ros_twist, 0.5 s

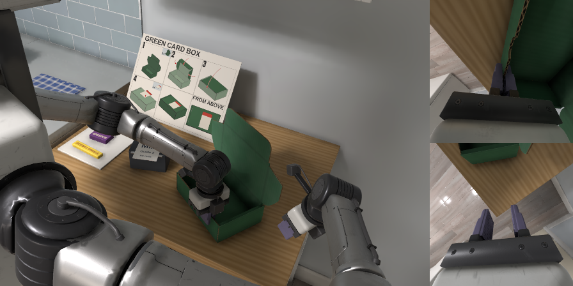R 500 -331 172, 7 40 -91, 98 -17 0, 36. L 453 -109 52, -1 0 -100, 98 -22 -1, 3. Base. Camera -54 -564 838, 59 52 -62, 70 -71 7

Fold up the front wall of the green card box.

right_twist: {linear: {x: 0.000, y: 0.000, z: 0.000}, angular: {x: 0.00, y: 0.00, z: 0.00}}
right_gripper: {position: 0.036}
left_twist: {linear: {x: 0.001, y: -0.007, z: 0.000}, angular: {x: 0.00, y: 0.00, z: 0.07}}
left_gripper: {position: 0.028}
cmd_vel: {linear: {x: 0.000, y: 0.000}, angular: {z: 0.000}}
